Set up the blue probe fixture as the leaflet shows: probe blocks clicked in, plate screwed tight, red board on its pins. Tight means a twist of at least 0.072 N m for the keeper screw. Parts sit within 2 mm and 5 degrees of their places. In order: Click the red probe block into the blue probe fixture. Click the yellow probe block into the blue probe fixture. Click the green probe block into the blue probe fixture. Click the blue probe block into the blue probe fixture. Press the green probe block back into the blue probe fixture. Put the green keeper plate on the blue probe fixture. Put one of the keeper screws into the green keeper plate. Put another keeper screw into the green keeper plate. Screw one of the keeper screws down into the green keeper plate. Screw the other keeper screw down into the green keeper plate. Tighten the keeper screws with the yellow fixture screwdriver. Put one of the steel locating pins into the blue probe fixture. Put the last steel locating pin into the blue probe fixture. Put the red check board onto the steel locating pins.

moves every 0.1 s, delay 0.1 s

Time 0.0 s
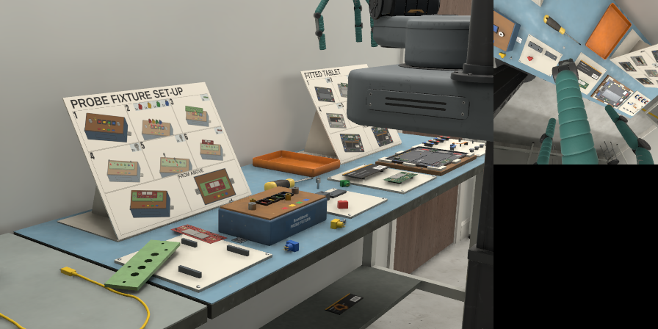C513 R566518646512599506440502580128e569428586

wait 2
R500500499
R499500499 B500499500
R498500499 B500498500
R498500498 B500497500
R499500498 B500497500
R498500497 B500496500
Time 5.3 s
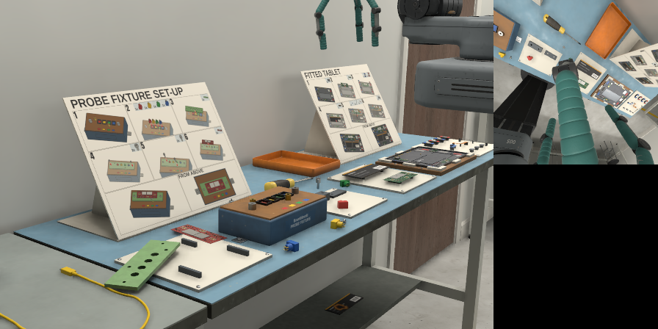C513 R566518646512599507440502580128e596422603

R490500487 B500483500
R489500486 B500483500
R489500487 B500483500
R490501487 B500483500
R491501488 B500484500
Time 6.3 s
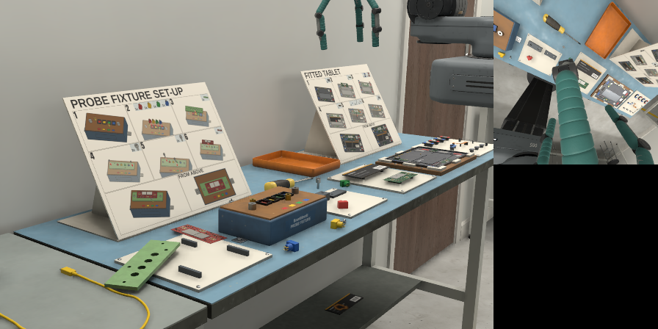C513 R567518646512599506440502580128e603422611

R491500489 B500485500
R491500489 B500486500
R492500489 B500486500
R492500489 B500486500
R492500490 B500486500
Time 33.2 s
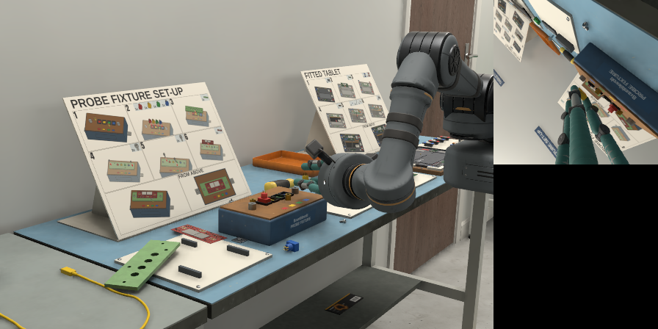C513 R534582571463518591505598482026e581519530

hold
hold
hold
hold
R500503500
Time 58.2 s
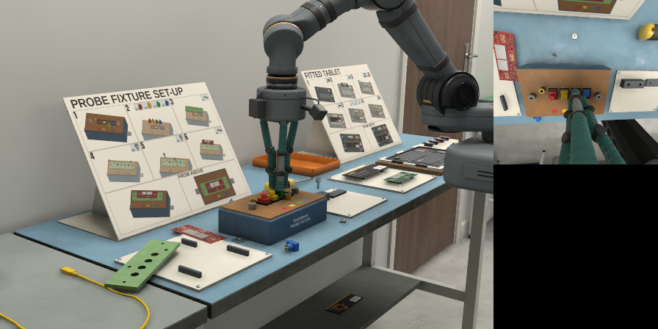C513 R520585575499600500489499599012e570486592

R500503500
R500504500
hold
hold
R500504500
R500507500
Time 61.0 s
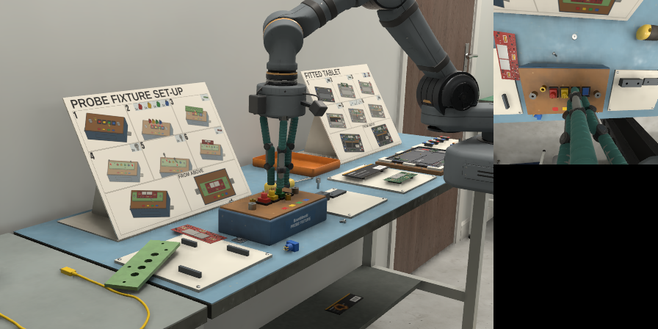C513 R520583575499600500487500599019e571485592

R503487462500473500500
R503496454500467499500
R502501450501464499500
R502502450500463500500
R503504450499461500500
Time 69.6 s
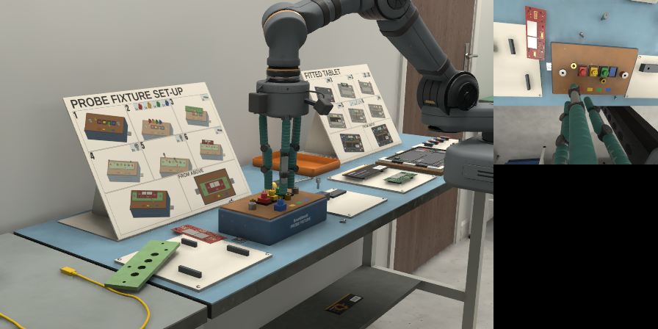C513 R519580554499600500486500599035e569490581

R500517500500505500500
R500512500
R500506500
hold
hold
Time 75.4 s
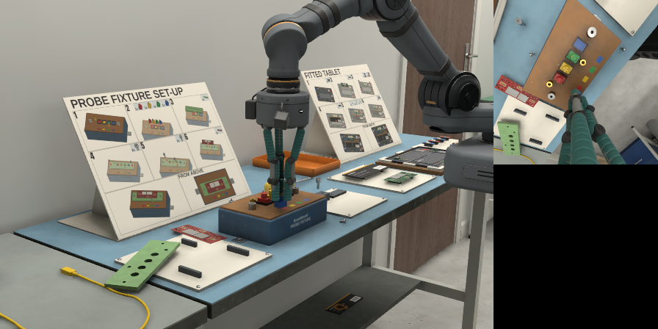C513 R520586554500600500578500562012e568491580

R500501500500500500500
hold
hold
R500501500500500500506
hold
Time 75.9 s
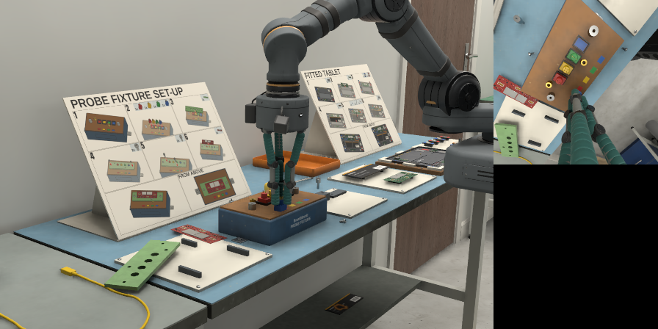C513 R520587554500600500578500563012e568491580

hold
hold
R500500500500503500500
R500500500500519500500
R500499500500537500500
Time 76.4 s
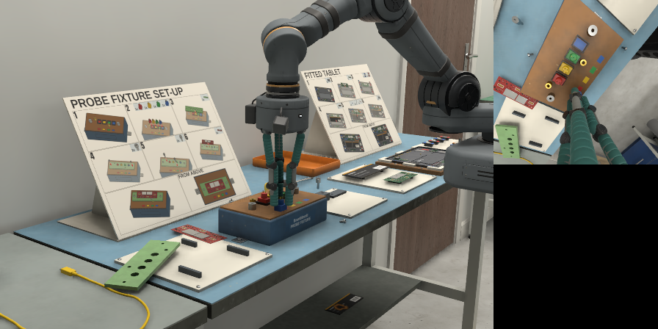C513 R520587554500600500581500558018e568492580

R500499500500545500500
R500500500501546500500
R500500500501547500500
R500500500500544500500
R500500500500527500500
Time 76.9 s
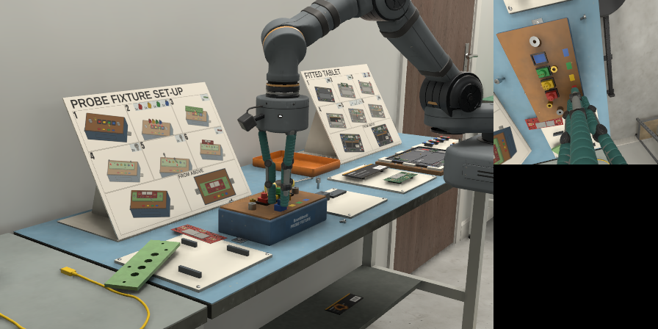C513 R520587554500600500598500479018e568491578

R500500500500509500500
hold
hold
R500500500500500500491
hold
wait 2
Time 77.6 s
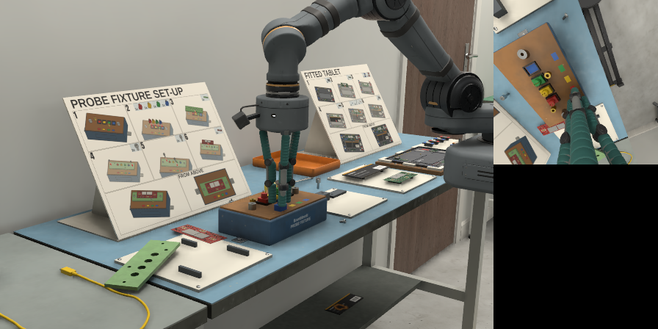C513 R520587554500600500593500464018e568491578

hold
hold
hold
hold
R500496500
R500488500
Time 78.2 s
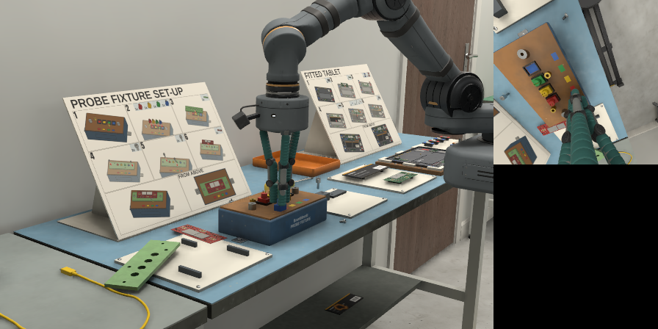C513 R520587554500600500593500464012e568491578

R500487500
R500493500
R500499500
hold
hold
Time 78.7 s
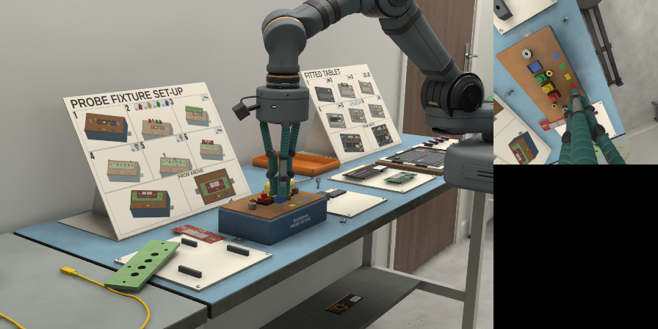C513 R519583554500600500593500464012e569489578

R501491504500481500500
R502484510500463500500
R503488519500456500500
R505496526500455500500
R505500530500455500500
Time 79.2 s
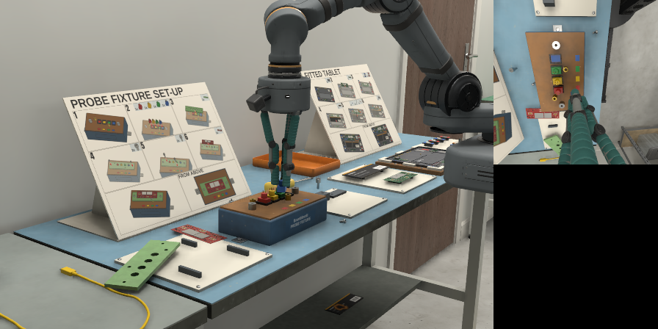C513 R521578560500600500599500515012e571487582

R505500530500455499500
R505500530500455499500
R505501529500456499500
R505504526500461500500
R504508521500468500500
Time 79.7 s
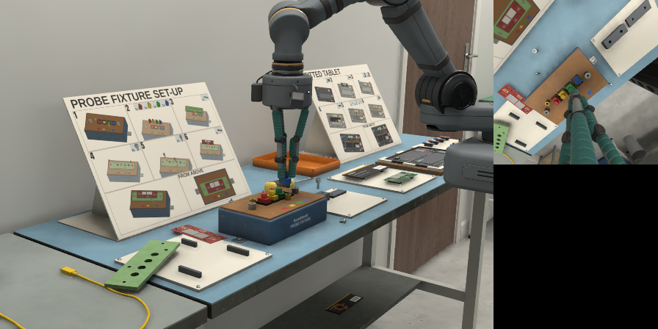C513 R523579576500600500556500583012e574483594

R502514512500481499500
R501517504
R500512500
hold
hold
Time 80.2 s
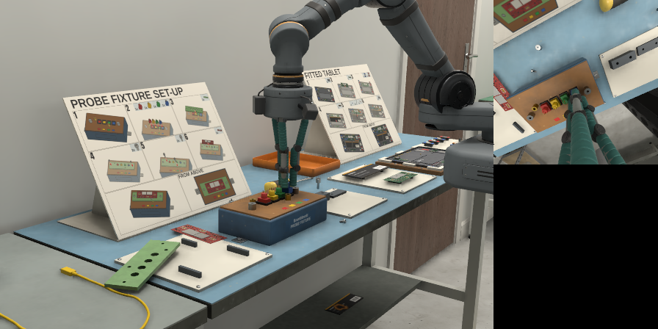C513 R524585580501600500535500594012e573484598

R500500500
hold
R500501500500500501500
R500502500500501501500
R499503500
R499503500500501500500
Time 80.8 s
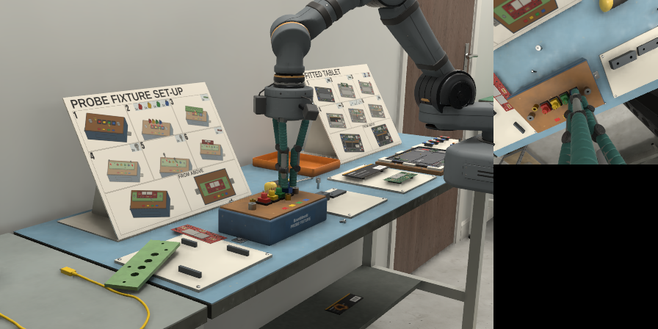C513 R524585580499600500536500593012e573484598

R499503500
R499504500
R499505500
hold
hold
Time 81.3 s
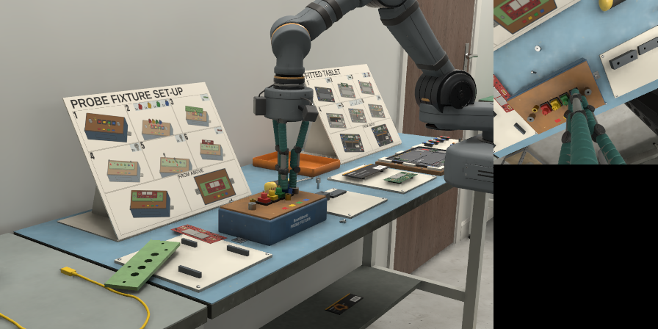C513 R524586580499600500537500593012e573484598

R500503500
R500501500
hold
R499501500
hold
R499501499
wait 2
R500501499
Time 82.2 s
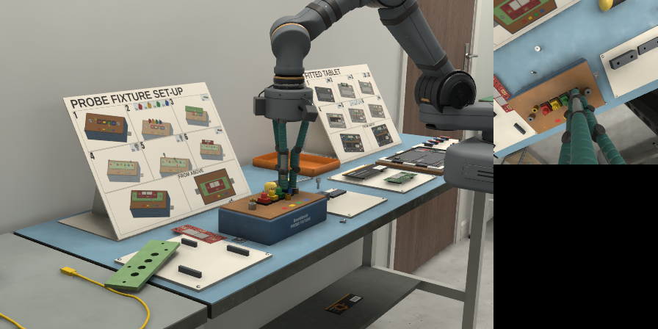C513 R524586580499600500537500593012e573484598

hold
hold
R500501500
hold
hold
R500503500
R500505500
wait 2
R500503500500497500500
R500501500500495500500
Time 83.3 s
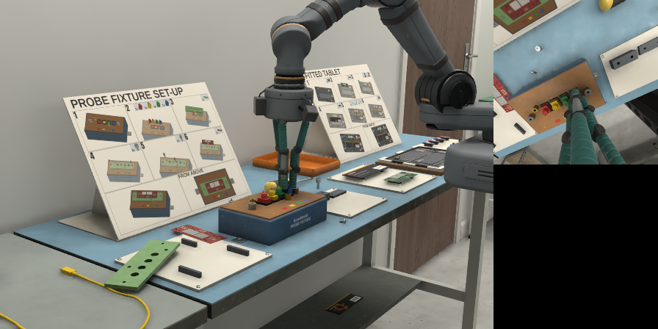C513 R524586580499600500536500593012e573484598

R499501500500496500500
hold
hold
R499501499
hold
hold
R500501499
hold
R500501500
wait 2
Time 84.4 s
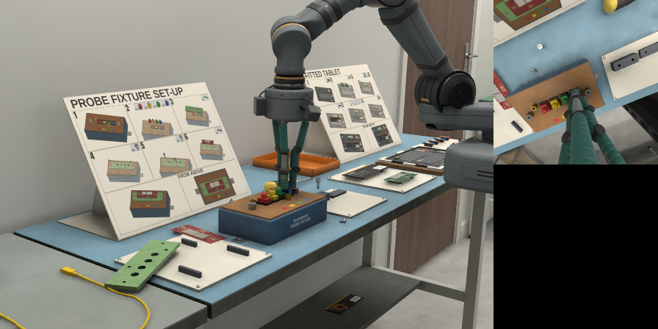C513 R524586580499600500532500595012e573484598

R500501501
R500503500
R500504500
R500505500
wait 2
R500503500500506499500
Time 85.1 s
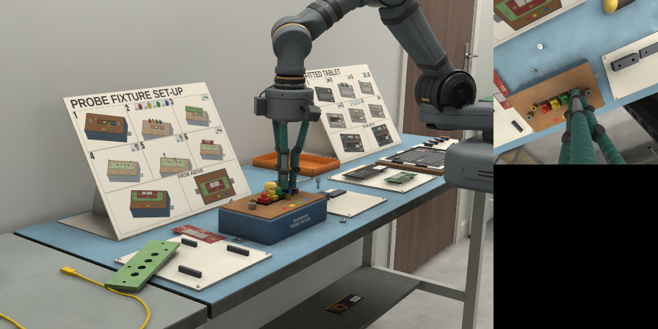C513 R524586580499600500532501595012e573484598

R500501500500511499500
R500500500500508500500
R500499500
hold
hold
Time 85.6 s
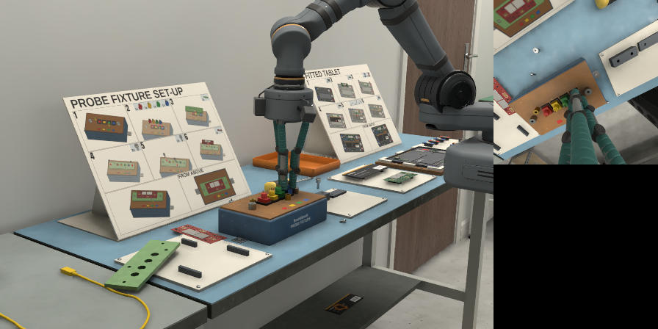C513 R524586580499600500541501591012e573484598

hold
R500500499
hold
R501500499
R501500500
hold
R500500501
hold
R500502500
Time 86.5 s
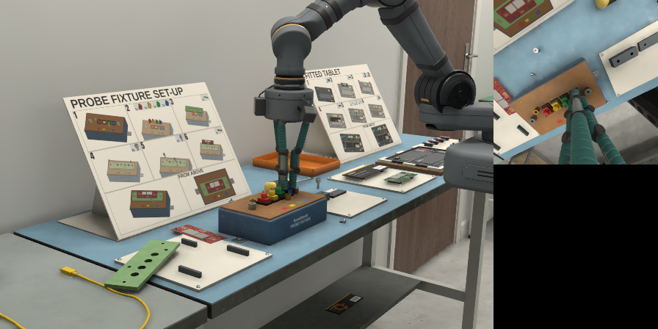C513 R524586580499600500541501591012e573484598

R500503500
hold
R500502500
hold
hold
R500504500500497499500
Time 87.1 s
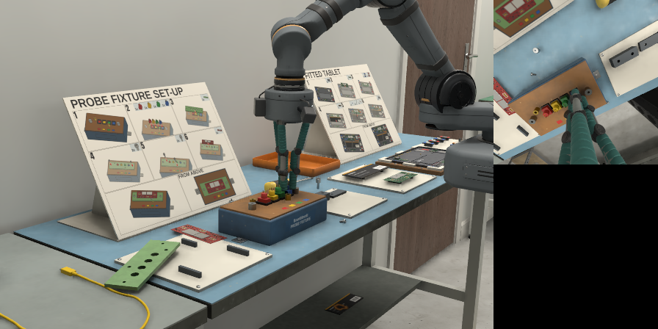C513 R524586580499600500541501591012e573484598

R500507500500495499500
R500510500500496500500
R500513500
R500512500
hold
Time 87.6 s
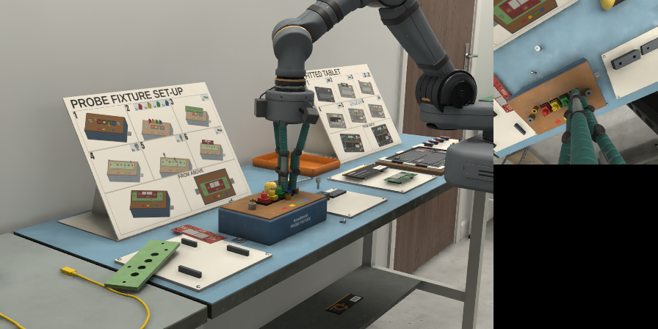C513 R524587580498600499537502593012e572484598

R500507500
R500503500
R500501500
R500499500
hold
hold
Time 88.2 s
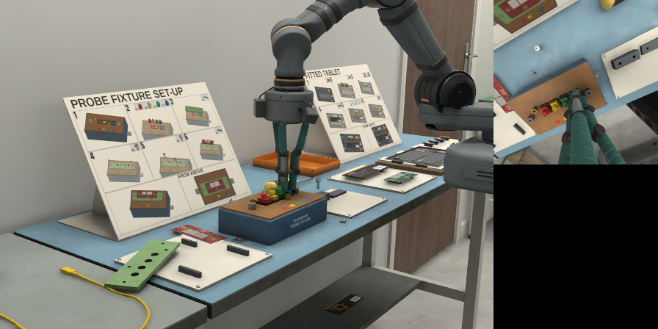C513 R524587580499600499537501593012e573484598

R500500500501500500507
hold
hold
R499500499
R500494499
R500487500
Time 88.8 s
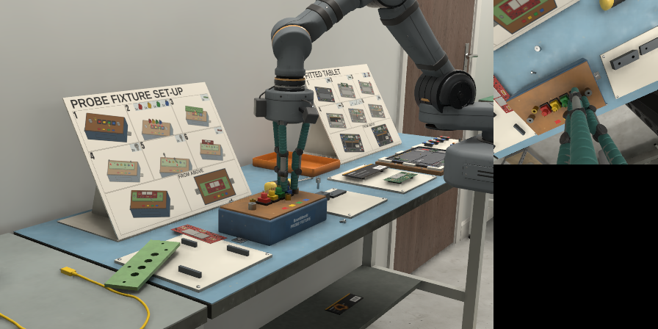C513 R524587580499600500537500593018e573484598

R500489500
hold
hold
hold
hold
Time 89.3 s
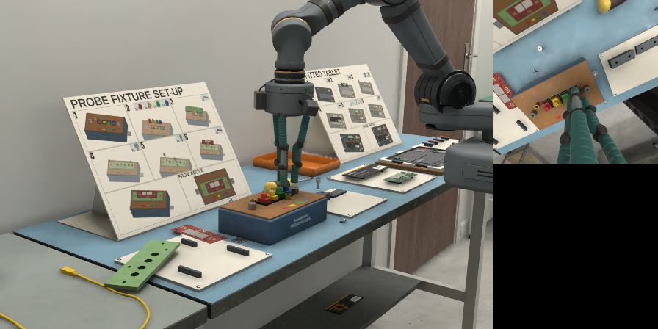C513 R524583580499600500536500593019e574483598

R496498496500494499497
R493496491500488499500
R491498488500484499500
R491501489500484500500
R494501493500490500500
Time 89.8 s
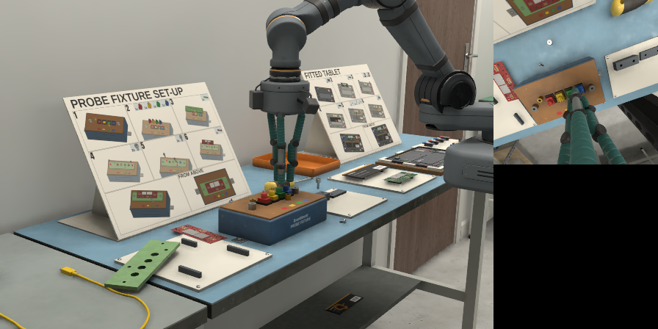C513 R521582577500600500522500598016e572485596

hold
R499500500
hold
hold
R500503500499500500500
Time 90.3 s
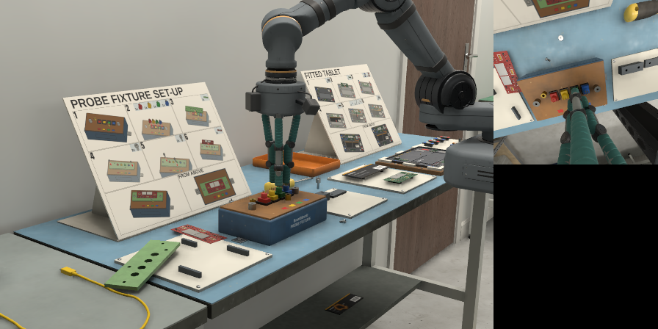C513 R520582575500600500513500599016e570487595

R500505500499500501500
R500507501
R500507500
R500507499
R500508499
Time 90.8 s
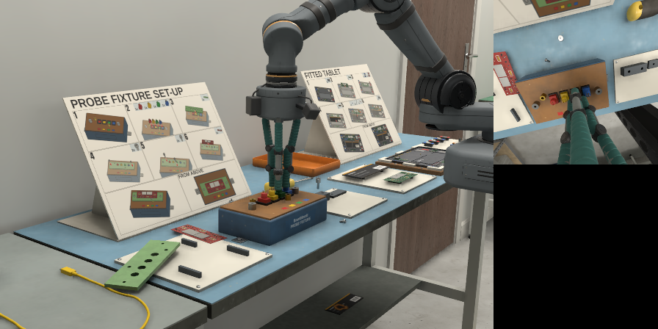C513 R520585575499600499514501599016e570487595

hold
hold
hold
hold
R499500500500499500494
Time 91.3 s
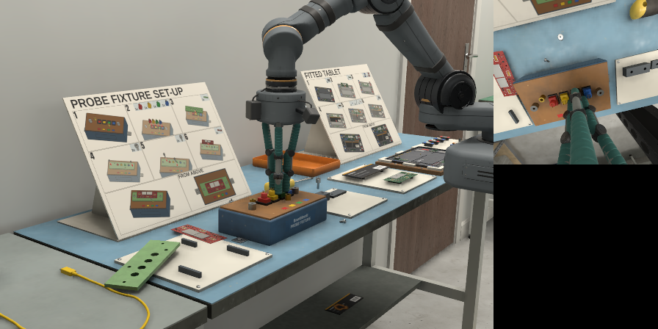C513 R520587575500600499513501599016e569487595

hold
R500500501500500500500
hold
hold
R500500500500500500497
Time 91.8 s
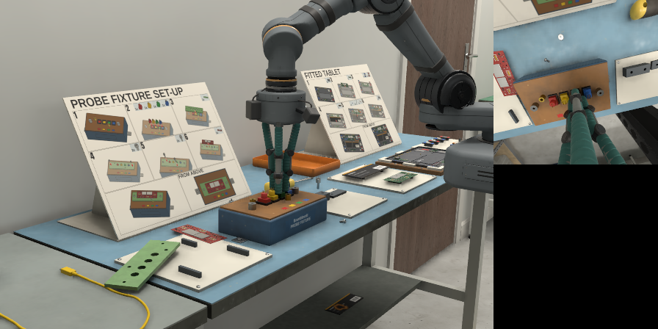C513 R520587575500600499513501599012e569487595

R499501500
R499503500
R500506500
R500510500
R500513500
R499513500
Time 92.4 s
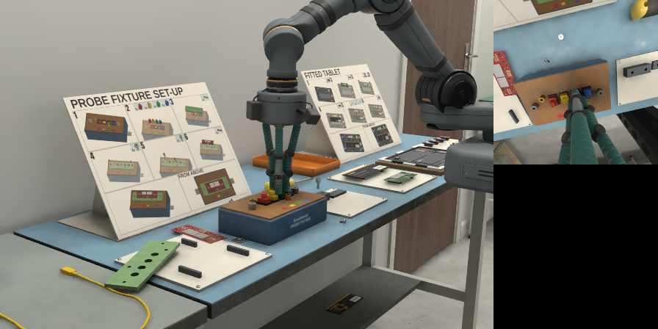C513 R520587575499600499513501599012e569488595

R499512501
R499507501
R499502501
R499500501
R499499501
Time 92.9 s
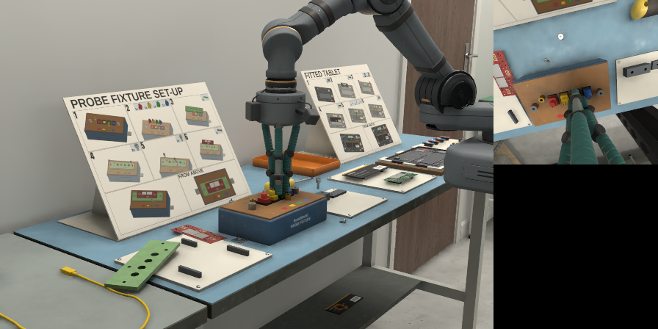C513 R520587575500600499513501599012e569488595

R499498501
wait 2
R499499501500500501503
R499500501
R500501500
R500500500
R500492500
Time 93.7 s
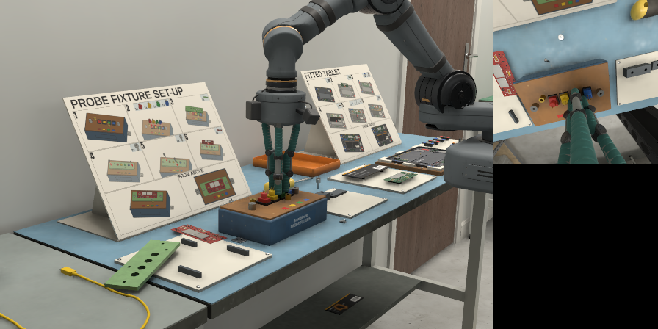C513 R520587575499600499513501599015e569487595

R500483500
R500485500
hold
R500501500
hold
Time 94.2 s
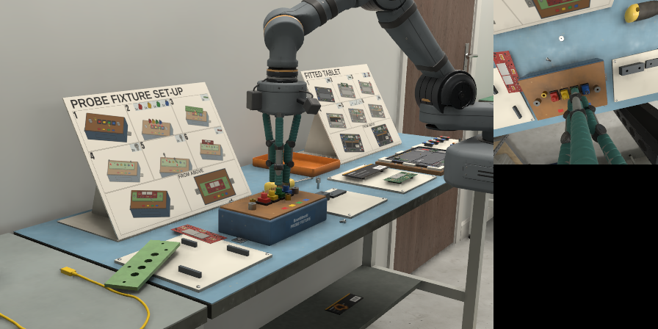C513 R520582575499600499513501599015e571486595

R500498500500500500535
R500488500
R500479500
R500484500
hold
